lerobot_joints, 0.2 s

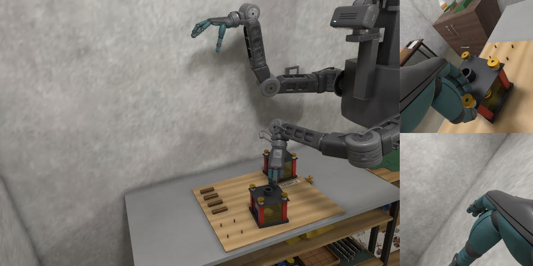R joints 88 13 -10 81 11 -94 8, 666 -286 709, 59 -6 -80, 80 -7 59, 96, tips 15 -12 123, 21 106 124, 4 106 125, -13 107 122. L joints 77 7 -92 88 49 -111 129, 518 -8 147, 0 0 -100, -61 -79 0, 32, tips 15 -23 124, 24 -70 125, 6 -70 126, -10 -40 66. Torso joints 358. Base. Camera 1069 879 830, -25 -88 -39, -94 31 -10
{"right_j1.pos": 88.0, "right_j2.pos": 13.5, "right_j3.pos": -9.6, "right_j4.pos": 80.9, "right_j5.pos": 10.6, "right_j6.pos": -94.1, "right_j7.pos": 7.9, "right_grip.pos": 100, "right_thumb_x.pos": 14.9, "right_thumb_y.pos": -12.0, "right_thumb_z.pos": 123.1, "right_index_x.pos": 21.1, "right_index_y.pos": 105.7, "right_index_z.pos": 124.2, "right_middle_x.pos": 3.9, "right_middle_y.pos": 106.3, "right_middle_z.pos": 125.3, "right_ring_x.pos": -12.5, "right_ring_y.pos": 106.7, "right_ring_z.pos": 121.6, "left_j1.pos": 76.5, "left_j2.pos": 7.4, "left_j3.pos": -92.0, "left_j4.pos": 87.7, "left_j5.pos": 48.6, "left_j6.pos": -110.6, "left_j7.pos": 129.0, "left_grip.pos": 34, "left_thumb_x.pos": 15.1, "left_thumb_y.pos": -23.1, "left_thumb_z.pos": 124.3, "left_index_x.pos": 23.8, "left_index_y.pos": -70.5, "left_index_z.pos": 125.3, "left_middle_x.pos": 6.4, "left_middle_y.pos": -70.4, "left_middle_z.pos": 125.6, "left_ring_x.pos": -9.8, "left_ring_y.pos": -40.3, "left_ring_z.pos": 65.8, "t1.pos": 357.8, "forward.pos": 0.0, "left.pos": 0.0, "turn_left.pos": 0.0}

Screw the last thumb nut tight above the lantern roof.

{"right_j1.pos": 88.0, "right_j2.pos": 13.5, "right_j3.pos": -9.6, "right_j4.pos": 80.9, "right_j5.pos": 10.6, "right_j6.pos": -94.1, "right_j7.pos": 7.9, "right_grip.pos": 100, "right_thumb_x.pos": 14.9, "right_thumb_y.pos": -12.0, "right_thumb_z.pos": 123.1, "right_index_x.pos": 21.1, "right_index_y.pos": 105.6, "right_index_z.pos": 124.3, "right_middle_x.pos": 3.9, "right_middle_y.pos": 106.3, "right_middle_z.pos": 125.3, "right_ring_x.pos": -12.6, "right_ring_y.pos": 106.7, "right_ring_z.pos": 121.6, "left_j1.pos": 76.5, "left_j2.pos": 7.4, "left_j3.pos": -92.0, "left_j4.pos": 87.7, "left_j5.pos": 48.6, "left_j6.pos": -110.6, "left_j7.pos": 129.0, "left_grip.pos": 24, "left_thumb_x.pos": 15.1, "left_thumb_y.pos": -28.1, "left_thumb_z.pos": 124.3, "left_index_x.pos": 23.8, "left_index_y.pos": -65.5, "left_index_z.pos": 125.3, "left_middle_x.pos": 6.4, "left_middle_y.pos": -64.4, "left_middle_z.pos": 125.6, "left_ring_x.pos": -9.9, "left_ring_y.pos": -41.0, "left_ring_z.pos": 65.1, "t1.pos": 357.7, "forward.pos": 0.1, "left.pos": 0.0, "turn_left.pos": 0.0}
